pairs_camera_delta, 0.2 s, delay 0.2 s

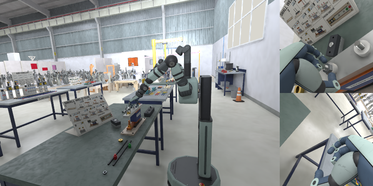R 144 -172 1913, 6 98 19, -87 -5 49, 26, tips 13 13 91, 13 66 91, 5 37 62, -8 34 55. L -51 127 1227, 5 98 20, 100 -3 -9, 14, tips 14 -21 91, 14 -58 92, 5 -37 62, -9 -34 55. Base. Camera 518, -6 -98 -19

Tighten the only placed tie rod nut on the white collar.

R: position x=+0 y=+0 z=+1 rotation rx=-0.1 ry=+0.0 rz=+0.0 grip=+1 thumb thumb_x=+0 thumb_y=+0 thumb_z=+0 index index_x=+0 index_y=+0 index_z=+0 middle middle_x=+0 middle_y=+0 middle_z=+0 ring ring_x=+0 ring_y=+0 ring_z=+0 | L: position x=+1 y=-1 z=+1 rotation rx=-0.1 ry=+0.1 rz=+0.0 grip=+1 thumb thumb_x=+0 thumb_y=+0 thumb_z=-1 index index_x=+0 index_y=+0 index_z=+0 middle middle_x=+0 middle_y=+0 middle_z=+0 ring ring_x=+0 ring_y=+0 ring_z=+0 | base forward=+0 left=+0 turn_left=+0.0
